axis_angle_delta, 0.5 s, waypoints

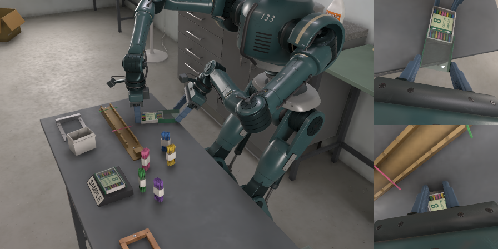R 512 -113 15, -1 0 -100, -38 -92 0, 30. L 377 -58 21, 55 -25 -80, -39 -92 2, 60. Base. Camera 920 930 734, -42 -71 -56, -87 49 3

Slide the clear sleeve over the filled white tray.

right position: 0.0 0.0 0.0; rotation: 0.67 0.73 -0.16 0.2
left position: 4.1 -1.8 -0.1; rotation: -0.44 -0.90 0.02 1.7; gripper: 5.9
base: 0.0 0.0 0.0
